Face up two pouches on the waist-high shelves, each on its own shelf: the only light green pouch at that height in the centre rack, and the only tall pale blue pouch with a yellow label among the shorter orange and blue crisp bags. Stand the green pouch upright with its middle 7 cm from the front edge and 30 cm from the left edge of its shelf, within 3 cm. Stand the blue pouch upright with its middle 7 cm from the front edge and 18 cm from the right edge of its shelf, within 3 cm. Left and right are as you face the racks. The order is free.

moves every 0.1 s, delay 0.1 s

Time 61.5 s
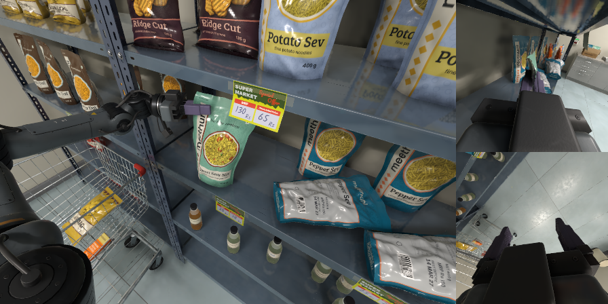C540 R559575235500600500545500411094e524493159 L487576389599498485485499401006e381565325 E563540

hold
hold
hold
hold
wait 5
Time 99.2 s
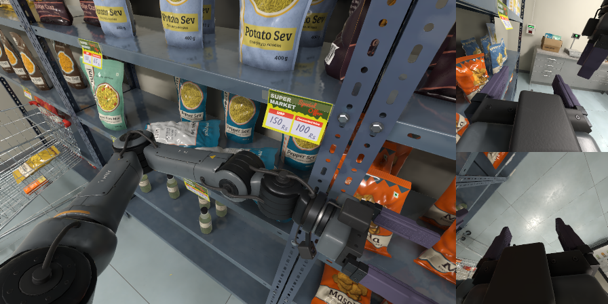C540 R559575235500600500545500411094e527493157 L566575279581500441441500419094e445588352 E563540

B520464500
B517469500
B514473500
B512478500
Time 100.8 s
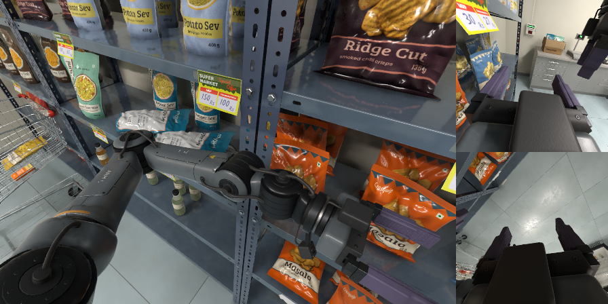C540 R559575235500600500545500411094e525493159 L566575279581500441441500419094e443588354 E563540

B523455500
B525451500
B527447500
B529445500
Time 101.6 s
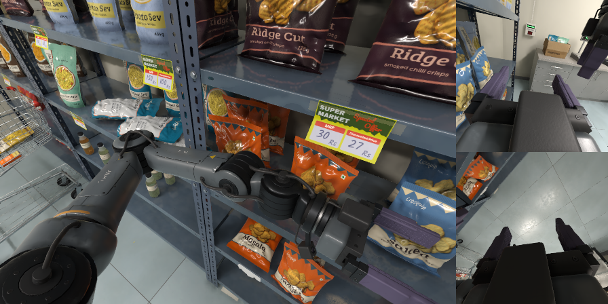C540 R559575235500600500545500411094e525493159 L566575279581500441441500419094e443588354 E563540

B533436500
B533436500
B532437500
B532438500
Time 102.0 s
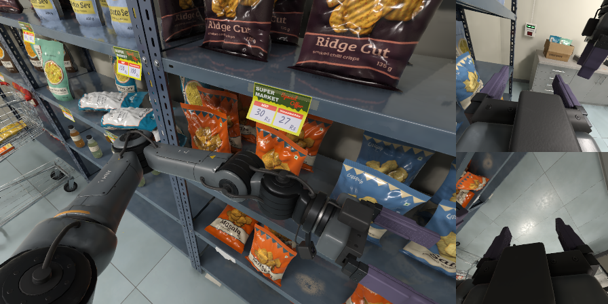C540 R559575235500600500545500411094e525493159 L566575279581500441441500419094e443588354 E563540

B532439500
B531440500
B530442500
B528445500
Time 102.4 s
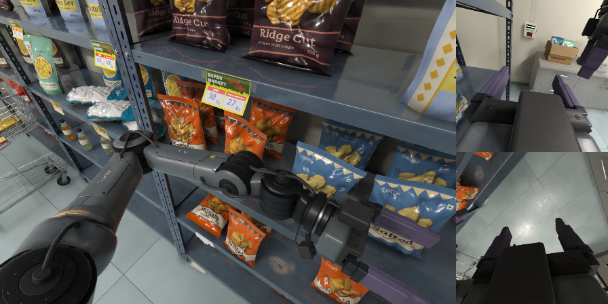C540 R559575235500600500545500411094e525493159 L566575279581500441441500419094e443588354 E563540

B527448500
B525452500
B523455501
B521459500
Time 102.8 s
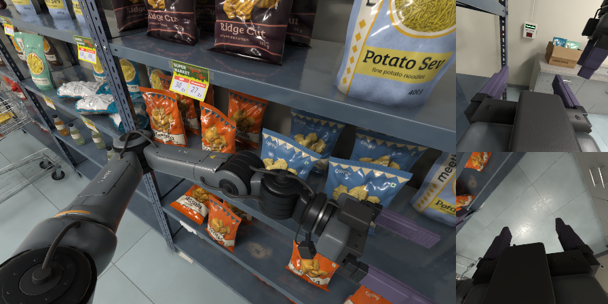C540 R559575235500600500545500411094e527493157 L566575279581500441441500419094e445588352 E563540

B519464500
B516469500
B513473500
B511478500
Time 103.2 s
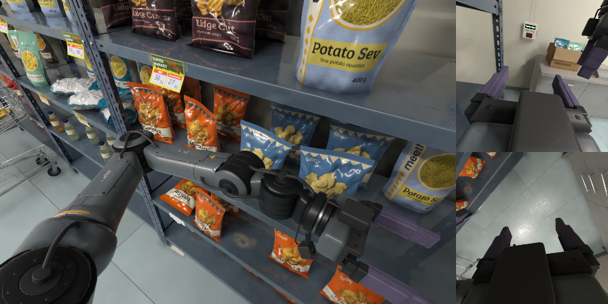C540 R559575235500600500545500411094e524493159 L566575279581500441441500419094e442588354 E563540

B509484500
B506489500
hold
hold
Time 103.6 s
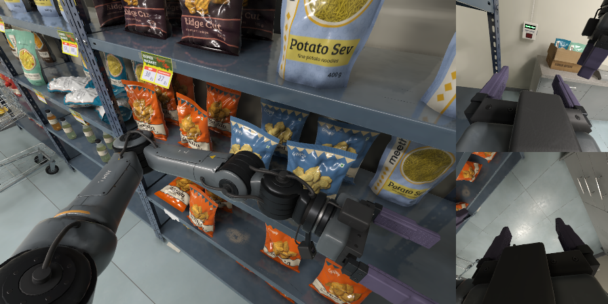C540 R559575235500600500545500411094e525493159 L566575279581500441441500419094e443588354 E563540

hold
hold
hold
hold
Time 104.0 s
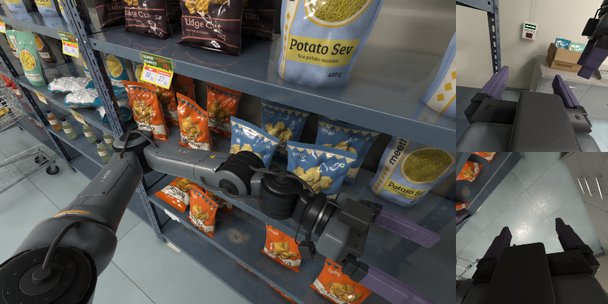C540 R559575235500600500545500411094e525493159 L566575279581500441441500419094e443588354 E563540

hold
hold
E490500
E465501
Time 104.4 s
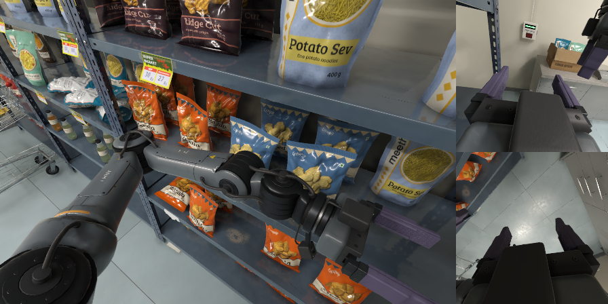C540 R559575235500600500545500411094e525493159 L566575279581500441441500419094e442588354 E563540

E432502
E404503
E389504
E393504
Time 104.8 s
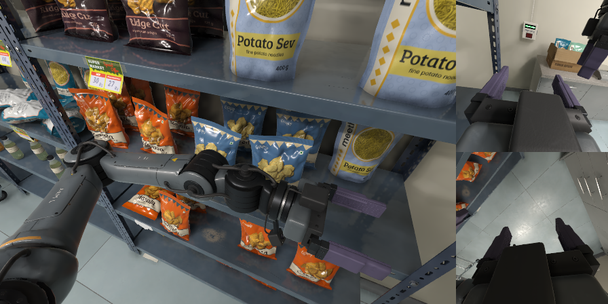C541 R554575252500600500570500428094e544493170 L548575296595500468468500405094e408588331 E546541

E415503
E448502
hold
hold
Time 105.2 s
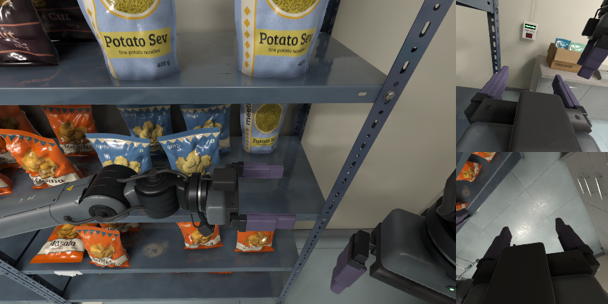C542 R543574269500600500590500455094e561493188 L523574309600500501501500400094e379587296 E527541

hold
hold
hold
hold
L500500508500495500500
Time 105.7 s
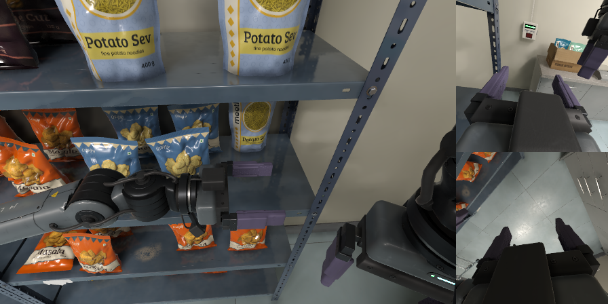C542 R542574270500600500591500458094e563493190 L520574309600500504504500400094e377587292 E525541

L501500518500490501500
L502501524499486501500
L502501527499484501500
L501501528500483502500
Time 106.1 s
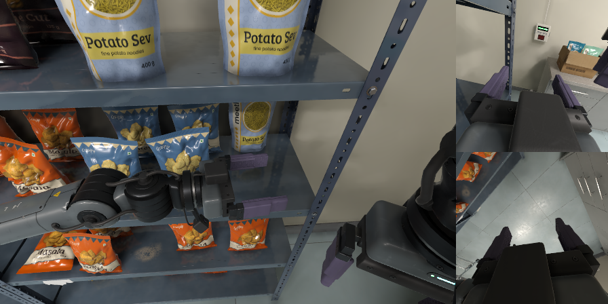C542 R542574271500600500591500458094e563493190 L521575318598501521521499402094e378588293 E525541

L501500529500483502500
L501500529499483501500
L501501529499483501500
L500501529500483501500
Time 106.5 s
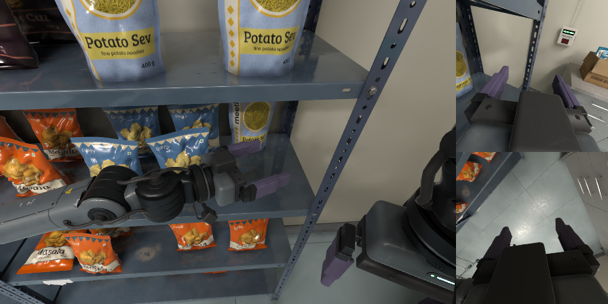C542 R542574270500600500591500458094e562493190 L521575332588504548548500412094e385589297 E525541

L499501530500482501500e518501510
L496501531499482501500e516498510
L492501532499483501500
L489501534499483501500
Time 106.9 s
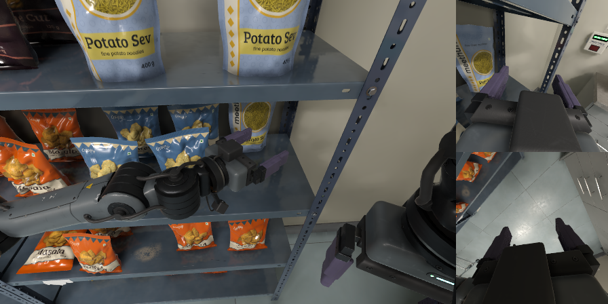C542 R542574270500600500591500458094e562493190 L520575344574505567567500426094e390589300 E525541

L488500535500483500500
L488500535500483500500
L488502534499483501500
L487501535499483501500
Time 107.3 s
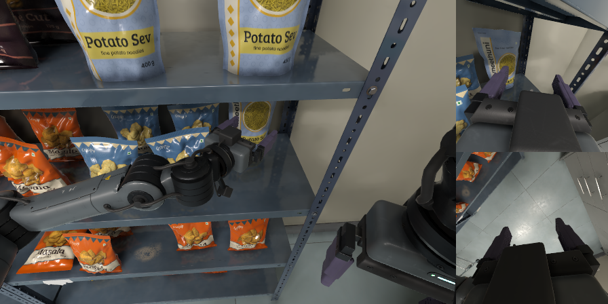C542 R542574270500600500591500458094e562493190 L514575360554506584584500445094e396590303 E525541

L486501537500483500500
L486502542500486500500e512493506
L486502546499490500500e509492505
L486502548499493500500
